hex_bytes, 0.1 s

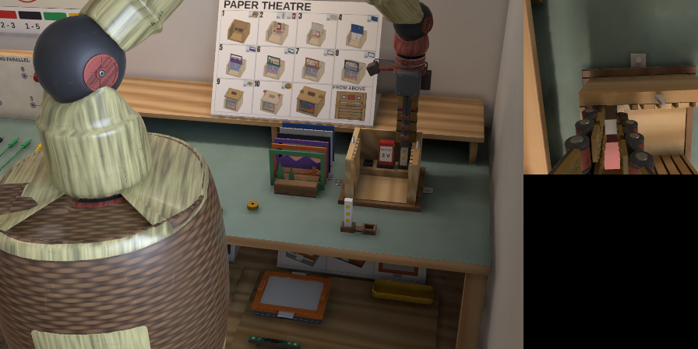R 292 797 1432, 0 100 -1, -25 -1 -97, 11. Base. Camera 1708, -3 52 85, 100 5 0

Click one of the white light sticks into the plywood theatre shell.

7FB80180E800800800FFF800800800
